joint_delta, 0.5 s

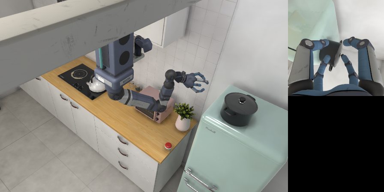R joints 41 57 122 1 -110 38, 437 -379 775, 71 -61 -35, -20 -65 73, 57, tips 0 -37 147, 36 0 146, 0 36 147, -36 0 146. Torso joints 684. Base. Camera -749 -787 1680, 60 45 -66, 64 -77 6

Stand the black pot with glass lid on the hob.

R592583332491468278499t500500500i500500500m500500500r500500500 B500500500
